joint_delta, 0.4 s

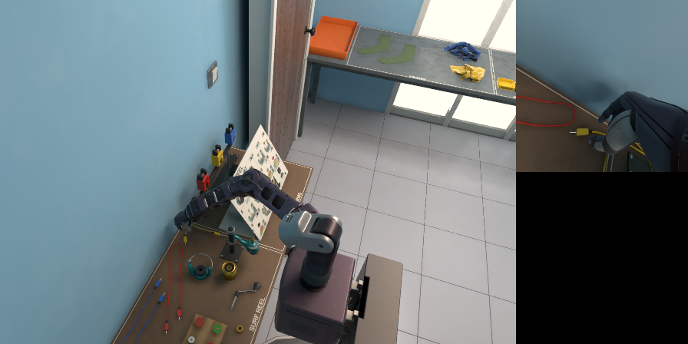R joints 75 41 -119 61 68 -25 56, 594 -291 68, -9 6 -99, 98 -15 -10, 14, tips 13 21 105, 13 59 106, 6 36 62, -8 34 55, -18 32 50. Torso joints 782. Base. Camera 64 420 1373, 20 -64 -74, -95 -32 2

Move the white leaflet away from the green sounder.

R580586499651450411524501t500500500i500500500m500500500r500500500l500500500 B500500500
